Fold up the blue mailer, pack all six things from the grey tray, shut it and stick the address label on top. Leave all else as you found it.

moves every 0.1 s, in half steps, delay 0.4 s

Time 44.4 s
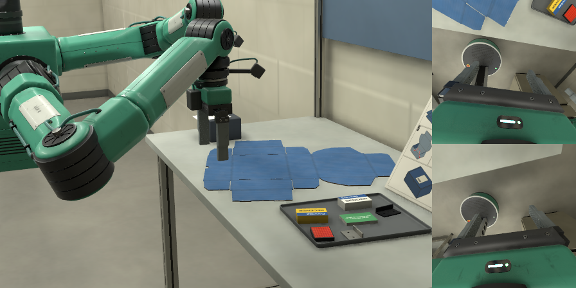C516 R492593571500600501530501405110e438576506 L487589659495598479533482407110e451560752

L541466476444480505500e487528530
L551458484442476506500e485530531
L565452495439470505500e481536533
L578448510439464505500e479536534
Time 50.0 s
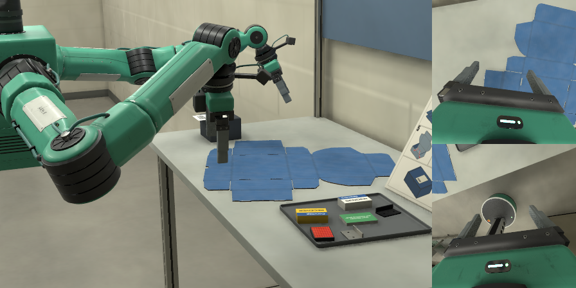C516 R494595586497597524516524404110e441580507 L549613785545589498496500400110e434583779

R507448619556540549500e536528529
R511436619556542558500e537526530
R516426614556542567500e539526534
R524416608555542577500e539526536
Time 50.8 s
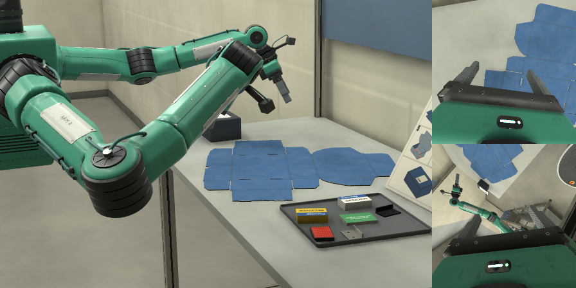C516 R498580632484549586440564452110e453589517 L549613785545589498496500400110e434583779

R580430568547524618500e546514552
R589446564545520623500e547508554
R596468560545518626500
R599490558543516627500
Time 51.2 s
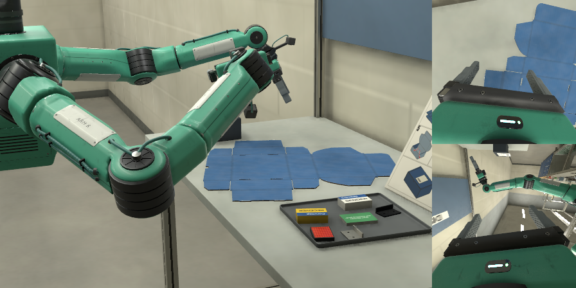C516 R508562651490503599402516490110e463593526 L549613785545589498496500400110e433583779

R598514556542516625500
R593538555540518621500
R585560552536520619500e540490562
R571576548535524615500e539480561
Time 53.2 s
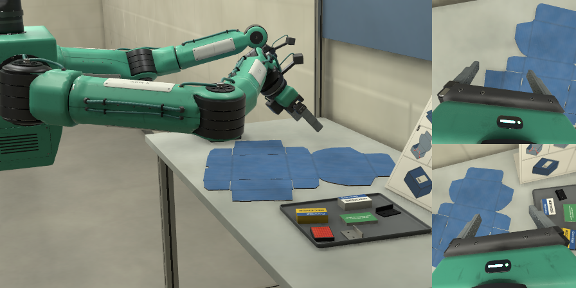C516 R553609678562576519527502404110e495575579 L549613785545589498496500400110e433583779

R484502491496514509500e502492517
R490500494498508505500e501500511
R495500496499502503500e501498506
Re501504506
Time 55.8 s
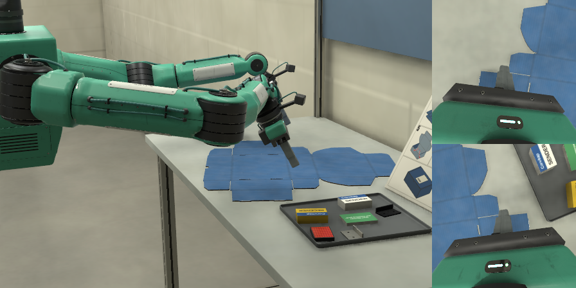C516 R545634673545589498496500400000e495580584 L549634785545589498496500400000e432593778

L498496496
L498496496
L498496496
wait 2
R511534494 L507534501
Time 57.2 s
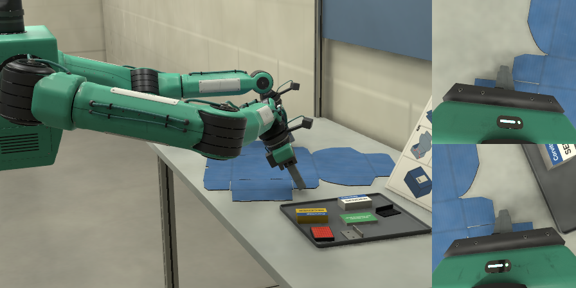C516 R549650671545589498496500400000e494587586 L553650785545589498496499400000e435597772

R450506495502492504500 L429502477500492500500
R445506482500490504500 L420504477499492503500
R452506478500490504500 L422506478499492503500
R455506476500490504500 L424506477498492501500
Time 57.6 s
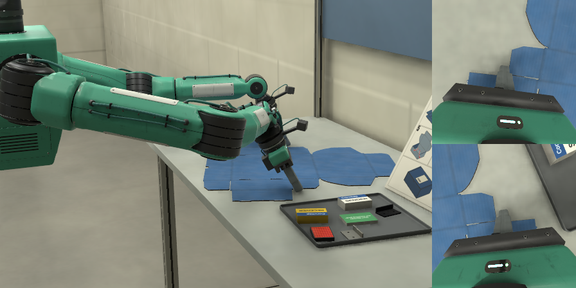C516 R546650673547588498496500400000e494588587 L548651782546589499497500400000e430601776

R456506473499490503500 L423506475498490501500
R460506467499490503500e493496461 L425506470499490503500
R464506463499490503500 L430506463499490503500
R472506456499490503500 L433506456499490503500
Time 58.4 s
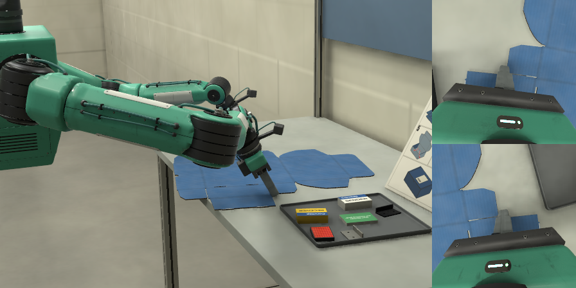C516 R530651664547588506511501401000e491588572 L518651771546588505511499401000e404609793

R497506472496484502500 L437506463499484503500
R501506477498484501500 L442506468499484503500
R501506481498486501500 L446506472499486503500
R501506486496488502500 L455506479499488503500
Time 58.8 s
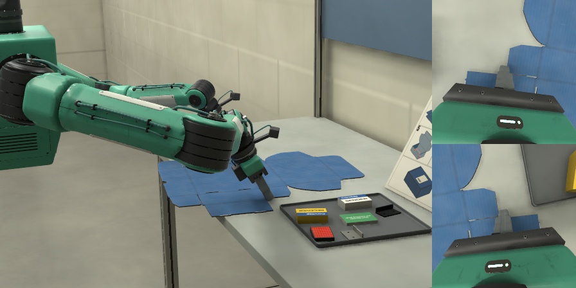C516 R527651657546588510520501402000e488587562 L505651762546589509520500402000e397611796

R502506492496490502500 L464506488499490503500
L478506493
hold
hold
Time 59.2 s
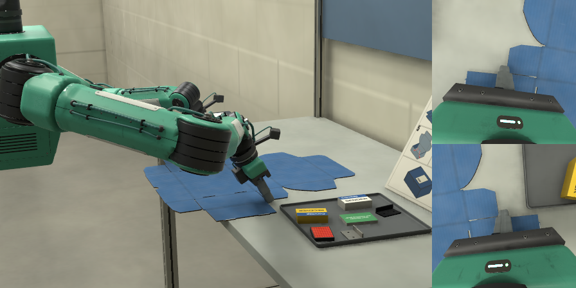C516 R527651654544589515531501405000e486586557 L493651756545588514531499405000e392613797

hold
R507480496 L503480501
R512458498500500500520e504476500 L501460497
R522450502513496507500 L476462472495500507500
R531458504524494515540 L447478442490500515500
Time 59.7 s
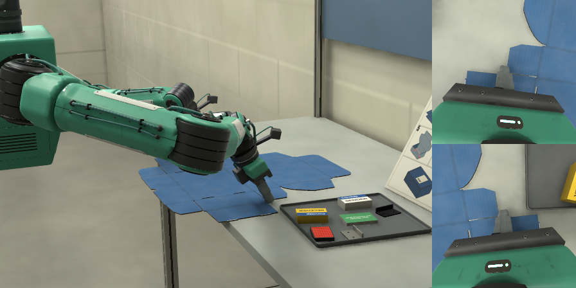C516 R527651654543589516534501406000e486586556 L490651755544589515534499406000e390614798

R539464502528492519500 L431490426489500517500e511506494
R543466504530492518520 L430492424487502518500
R543466504530492518500 L430494424487502518500
R540468506530492518520 L430494424487502518500
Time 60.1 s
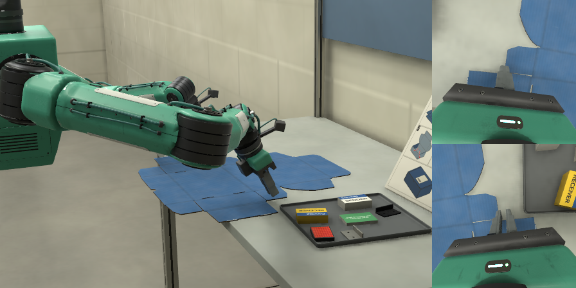C516 R529645654541589519535504406020e486582554 L489646753541590514534499406000e391612798

R539468504530492518500 L431494426487502518500
R541468505530492518519 L431494426487502518500
R540468508530492518500 L433500425489500513500
R538472511530492518511 L432504423493500508500e517514482
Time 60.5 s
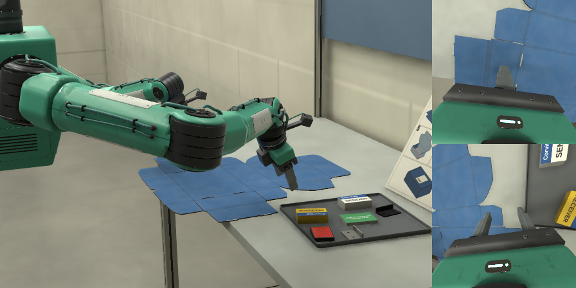C516 R538637655526588540538529412060e484582550 L474644737530595505534494406000e393614796

R531480515530494518500 L433508425e524508481
R526488518531496520500 L440512430e529496487
R520494521529496521500 L462522455e517498493
R517498523527496522500 L485528485
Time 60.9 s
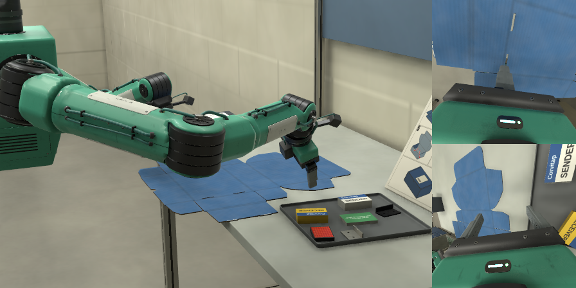C516 R547631657512579560538553424099e484586551 L460644721519598496534490406000e395619792

R512502527528498523500 L496534500
R511504528528500523500 L498534501498500501500
R511506528527500522500e508534553 L498532501
R512508530527498522500e508532562 L498530501
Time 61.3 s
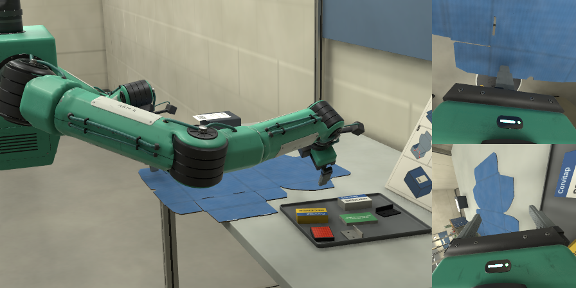C516 R554628660498564576531573439110e485592557 L449647708518598495534490406000e400619790

R510508531527498522500e507534569 L498520501
R509508529525498521500e505528568
R505504518516500514500e505516547
R499500507507500505500
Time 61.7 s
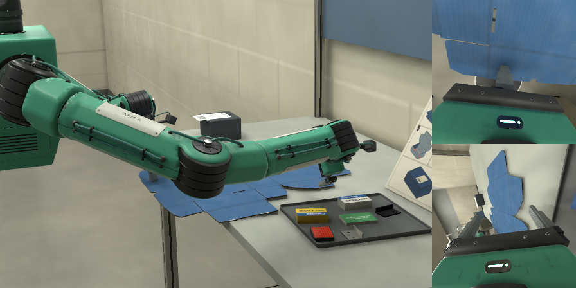C516 R557629666487546588518588456110e486600566 L449654707517598495534489407000e397622789

hold
hold
hold
hold
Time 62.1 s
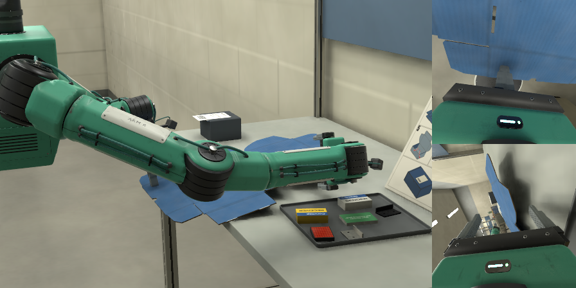C516 R559630672480528594506596473110e487606578 L449656708517598495534489407000e396623789

hold
R498498501
hold
hold
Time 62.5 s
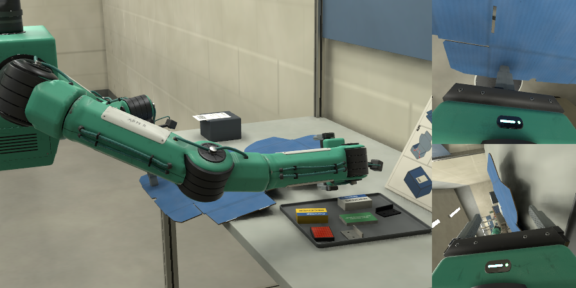C516 R559630672480527594506596473110e487606578 L449656708517598495534489407000e396623789

hold
R488494529507500501500 L498502501
R481492558515500503500 L498504501
R477494571516500505500
R480494565513500502500
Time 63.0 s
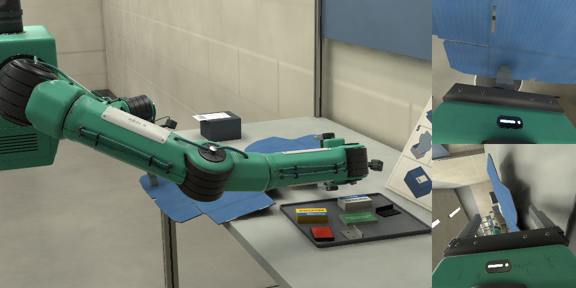C516 R559630672480527594506596473110e487606578 L449656708517598495534489407000e396623789

R483494561510500502500e501508545
R485492553510500502500
R493480529513500502500
R497470504518500504500e492518523 L499494498
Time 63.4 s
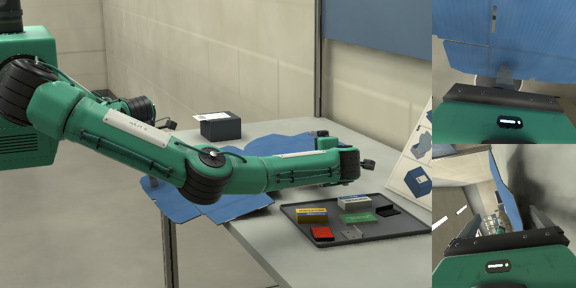C516 R556630683480518596503598482110e486609584 L449657708517598495534489407000e395623790

R498476492e492516515 L499466498
R497492495505500502500e497508511 L504440498502500499500
L526442502510500488500
L549462503515498476500
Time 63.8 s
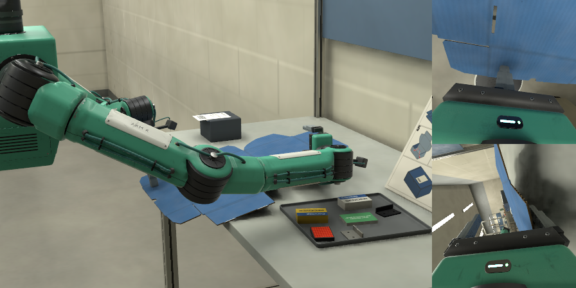C516 R554627692479509597502600491110e486611590 L449657708517598495534489407000e395623790

L559472505518498470500
L562474505519498467500
L562480505519498467500
L565486506519498467500e528486489
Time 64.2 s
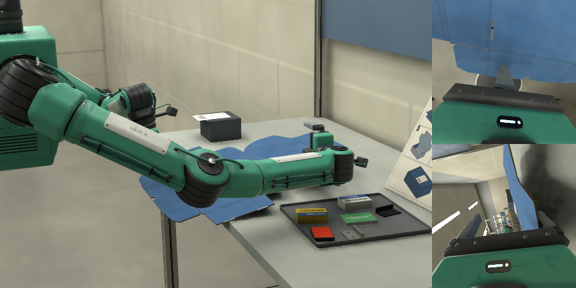C516 R554625691479505598501600495110e485614591 L452647708523597499533491406000e401620789

L567496507517498468500e522488490
L568504509516498466500e514496492
L568510509516500466500
L566514508515500469500
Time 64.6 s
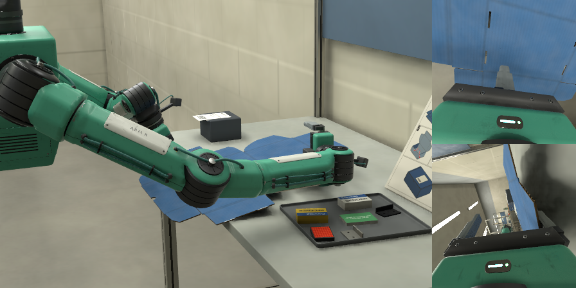C516 R554625691479505598501600495110e485614591 L466643709544589512534496406000e408618786

L541526505509500479500
L513538502
L498536501
R493494499501498497500 L496528500
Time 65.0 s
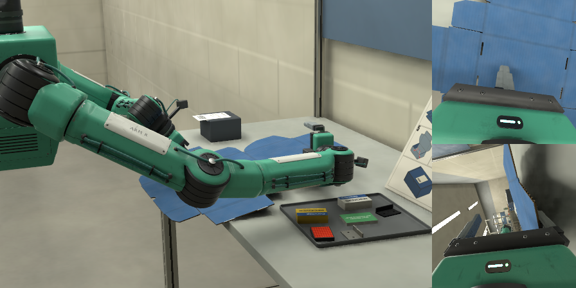C516 R554625691479505598501600495110e485614591 L481644711563574523534500406000e412617784

R481478494504492486500
R468460487508484477500
R458452484511480474500
R452446483510480472500 L496516502
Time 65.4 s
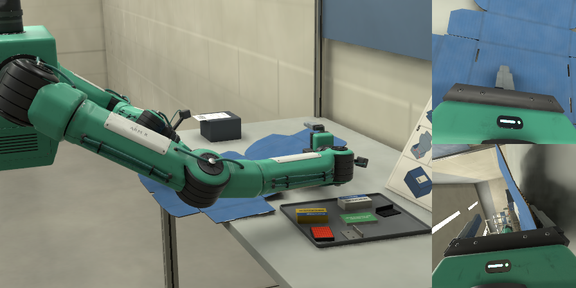C516 R554625691479505598501600495110e485614591 L485650712568569525534500406000e411620782

R440440477512484471500
R430436472513488470500e486506440
R421442467515490469500e479510432
R416448466515490469500e476514434
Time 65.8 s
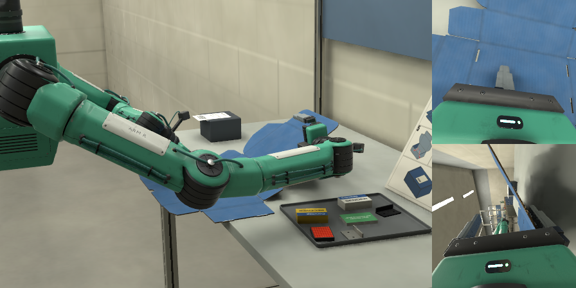C516 R548617688469503595518598502110e485613589 L485650712569568525534500406000e410620782

R409460465513492468500e470518432
R404468465512494467500e465518430
R401480464510496468500e460516430
R401492464510496468500e456516431
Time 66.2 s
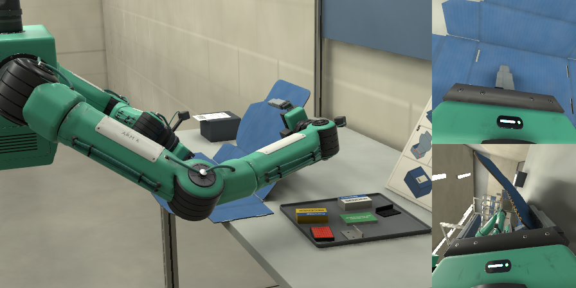C516 R532605682462503592539591514110e482615576 L485650712569568525534500406000e410620782

R401506464507498467500e453514432
R404518465505500468500e448512433
R411526468505500470500e448512437
R418532474505500470500e450510445
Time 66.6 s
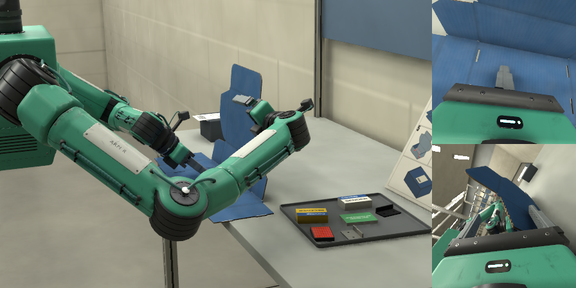C516 R512600675460505591559577522110e474619560 L485650712569568525534500406000e410620782

R432534479505502475500e456508456
R449530484503502480500
R470520491501500488500
R489506497
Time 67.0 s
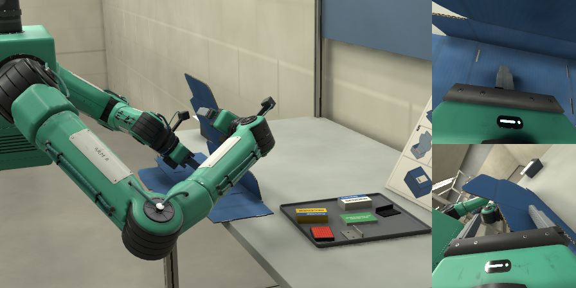C516 R493605668462510592576560525110e463621545 L485650712569568525534500406000e410620782

hold
hold
hold
R504496503499500503500
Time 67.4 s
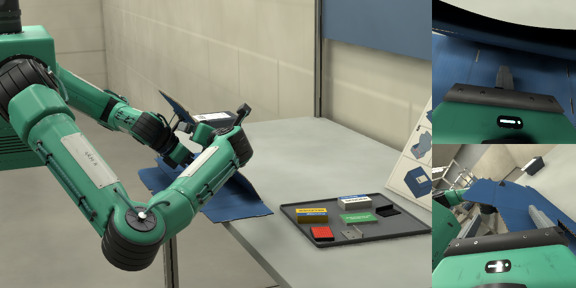C516 R484610665464512593583549525110e455622537 L485650712569568525534500406000e410620782

R535478511497498515500
R571460519495496528500
R594458520494496535500
R601466514494498535500 L496516502498500508500e503496501
R603476506493500533500 L496516502494500519500e507490501
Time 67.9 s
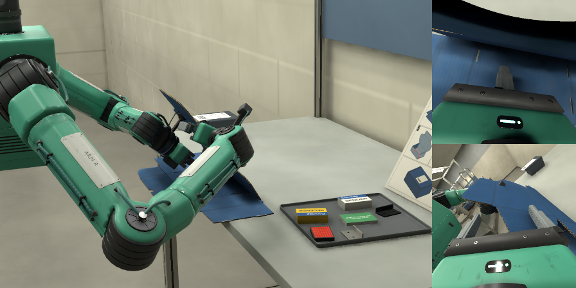C516 R485609665464512592582551526110e456622537 L485650712569568525534500406000e410620782

R605486501493502533500 L497516504489500531500e510490497
R606500495493502533500 L499518503487500539500e512490498
R605512489492502532500 L499518503487500539500e516490496
R600526483487504530500 L497518504487498539500
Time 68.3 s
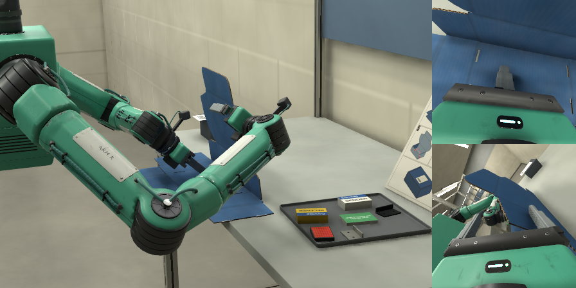C516 R505601668459507591567570525110e467621549 L485650712567570525534500406000e411620782

R591538479480508526477 L497518504489498538500
R567546478475510520500e523470517 L497518504488500536500
R542552480468510513460e515468499 L497518504488500536500
R519554481464510508473 L497518504488500536500
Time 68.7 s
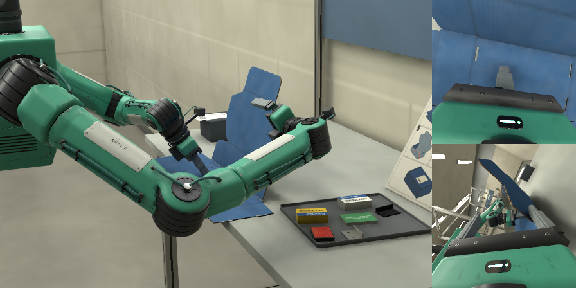C516 R528602667459502591548586520110e476616560 L485650712548586517534500406000e414617782

R510556481464508508466 L497516504488500533500
R508556480464508508500 L496516502493500522500
R507556483464508505477
R501556486463508504500
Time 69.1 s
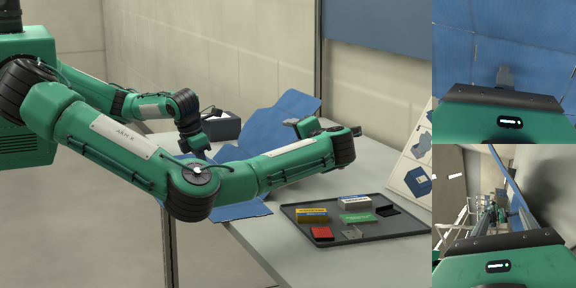C516 R541612662464515592536593499060e480611564 L485651712524597509534500406000e417615780

R497560490463510504493
R493560499463510504500e507482496
R488564504462508502493e507482501
R488562507462508500500e507484505
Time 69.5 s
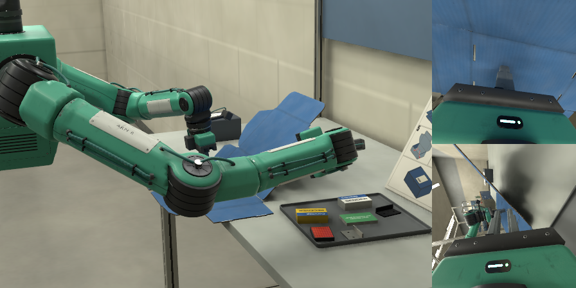C516 R543624658468537587531591472016e481607561 L485651712511599504534500406000e420614778

R488558507466508500500e511488512
R491536505478506501500
R496512502
hold
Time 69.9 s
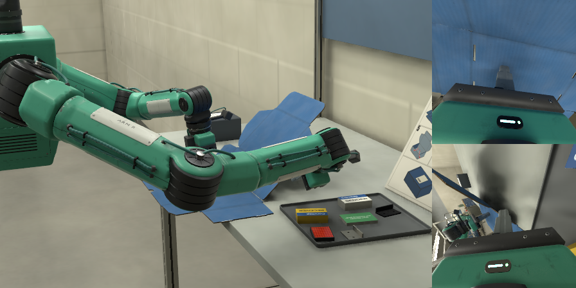C516 R541638657473559576526581447000e482603559 L485651712512599504534500406000e420614778

hold
hold
hold
R499500503
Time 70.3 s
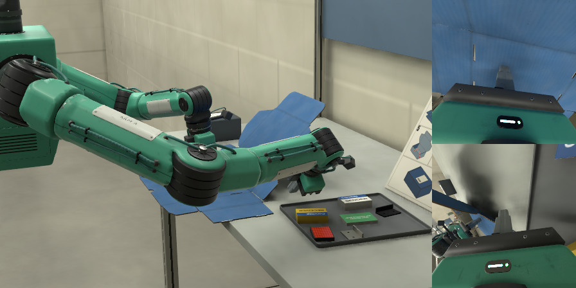C516 R540644658475568569523573436000e483601560 L485651712512599504534500406000e420614778

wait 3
R483504536499502498500
R464508565498504496500
R439498544500508491500
R428484500503510485500
R432474482505512475500
R438474495499512469500
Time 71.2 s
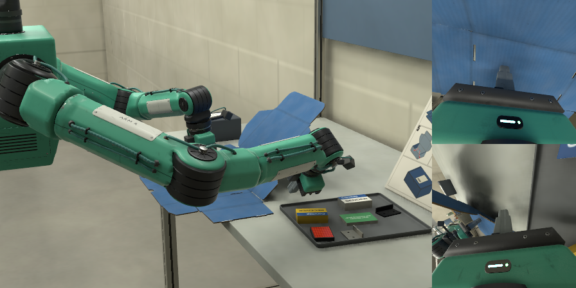C516 R539645660476568569523573436000e483602561 L485651712512599505534500406000e420614778

R439474517492512468500e491466462
R438474540487510471500
R442484565482508475500
R455498581479506482500
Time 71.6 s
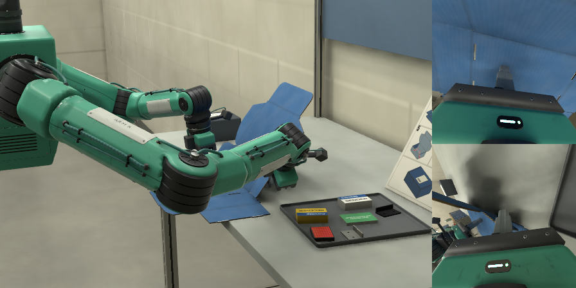C516 R527642664489570571527571435000e478602550 L485651712511599505534500406000e420614778

R476514586478506489500
R493530581480504492500
R511536562486502494500
R519534540492502498500
